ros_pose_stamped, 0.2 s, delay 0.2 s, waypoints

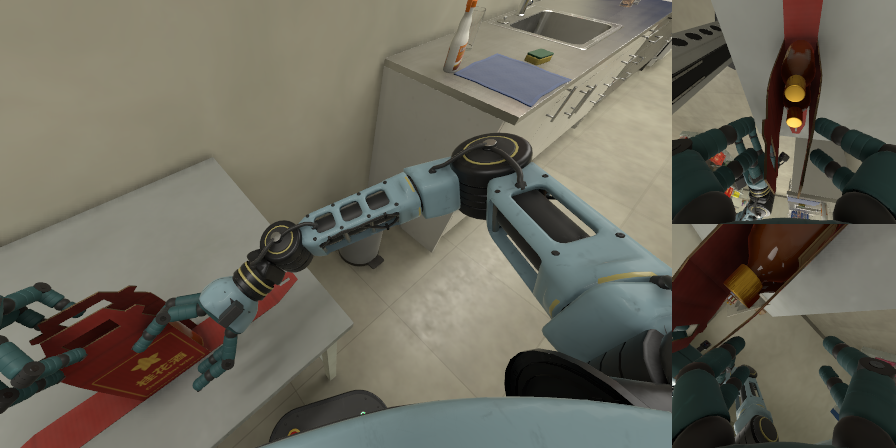R 265 183 972, -43 84 -33, -52 -53 -67, 81, tips 19 -48 131, 19 49 131, -19 48 131, -19 -48 131. L 298 294 1020, 3 -44 -90, 92 37 -14, 54, tips 19 35 118, 19 -35 118, -19 -35 118, -19 35 118. Base. Camera 125 -17 1393, 59 -16 -79, -25 -97 0
right_pose: {position: {x: 0.2650, y: 0.1830, z: 0.9716}, orientation: {x: -0.805, y: 0.126, z: 0.338, w: 0.470}}
right_gripper: {position: 0.0805}
right_thumb: {thumb_x: 0.0188, thumb_y: -0.0482, thumb_z: 0.1311}
right_index: {index_x: 0.0186, index_y: 0.0485, index_z: 0.1307}
right_middle: {middle_x: -0.0186, middle_y: 0.0483, middle_z: 0.1308}
right_ring: {ring_x: -0.0186, ring_y: -0.0479, ring_z: 0.1307}
left_pose: {position: {x: 0.2985, y: 0.2937, z: 1.0196}, orientation: {x: 0.533, y: 0.816, z: -0.178, w: 0.137}}
left_gripper: {position: 0.0541}
left_thumb: {thumb_x: 0.0185, thumb_y: 0.0354, thumb_z: 0.1180}
left_index: {index_x: 0.0186, index_y: -0.0349, index_z: 0.1175}
left_middle: {middle_x: -0.0186, middle_y: -0.0352, middle_z: 0.1177}
left_ring: {ring_x: -0.0186, ring_y: 0.0353, ring_z: 0.1179}
base: {forward: 0.0000, left: 0.0000, turn_left: 0.000}

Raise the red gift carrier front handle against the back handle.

right_pose: {position: {x: 0.2650, y: 0.1834, z: 0.9718}, orientation: {x: -0.805, y: 0.126, z: 0.338, w: 0.470}}
right_gripper: {position: 0.0806}
right_thumb: {thumb_x: 0.0189, thumb_y: -0.0483, thumb_z: 0.1311}
right_index: {index_x: 0.0186, index_y: 0.0485, index_z: 0.1308}
right_middle: {middle_x: -0.0186, middle_y: 0.0482, middle_z: 0.1308}
right_ring: {ring_x: -0.0186, ring_y: -0.0482, ring_z: 0.1307}
left_pose: {position: {x: 0.2980, y: 0.3050, z: 1.0091}, orientation: {x: 0.474, y: 0.743, z: -0.259, w: 0.395}}
left_gripper: {position: 0.0538}
left_thumb: {thumb_x: 0.0185, thumb_y: 0.0351, thumb_z: 0.1180}
left_index: {index_x: 0.0186, index_y: -0.0354, index_z: 0.1176}
left_middle: {middle_x: -0.0186, middle_y: -0.0355, middle_z: 0.1178}
left_ring: {ring_x: -0.0186, ring_y: 0.0352, ring_z: 0.1181}
base: {forward: -0.0002, left: -0.0006, turn_left: -0.001}
